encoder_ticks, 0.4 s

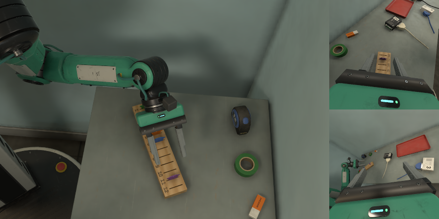R joints 46 26 -24 116 -100 82 11, 559 -59 382, 22 83 -51, 81 -44 -38, 110. L joints -26 5 48 133 -118 79 -46, 345 444 106, 75 -22 -63, -30 -95 -3, 56. Torso joints 745. Camera 612 216 971, -38 29 -87, 57 82 2
2574,2346,1778,3367,915,2986,2171,110,1747,2101,2599,3563,702,2949,1524,56,745

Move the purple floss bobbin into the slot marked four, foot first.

2574,2346,1778,3367,915,2985,2171,110,1756,2085,2580,3551,669,2937,1543,56,745
